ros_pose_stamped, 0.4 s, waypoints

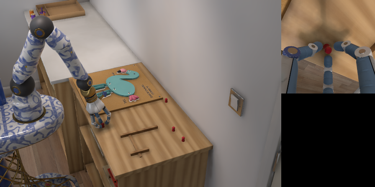R 387 -137 25, 24 -10 -97, 11 -99 13, 26, tips 0 -21 147, 18 11 147, -18 11 147. Base. Camera 45 -1510 1151, 31 77 -56, 92 -38 -2
pose: {position: {x: 0.3873, y: -0.1366, z: 0.0254}, orientation: {x: 0.990, y: 0.062, z: 0.115, w: 0.059}}
gripper: {position: 0.0263}
thumb: {thumb_x: 0.0000, thumb_y: -0.0210, thumb_z: 0.1468}
index: {index_x: 0.0183, index_y: 0.0105, index_z: 0.1465}
middle: {middle_x: -0.0184, middle_y: 0.0108, middle_z: 0.1467}
base: {forward: 0.0000, left: 0.0000, turn_left: 0.000}

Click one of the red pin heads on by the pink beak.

pose: {position: {x: 0.3885, y: -0.1373, z: 0.0191}, orientation: {x: 0.990, y: 0.062, z: 0.116, w: 0.060}}
gripper: {position: 0.0121}
thumb: {thumb_x: 0.0000, thumb_y: -0.0128, thumb_z: 0.1468}
index: {index_x: 0.0123, index_y: 0.0064, index_z: 0.1466}
middle: {middle_x: -0.0112, middle_y: 0.0070, middle_z: 0.1468}
base: {forward: 0.0000, left: 0.0001, turn_left: 0.000}
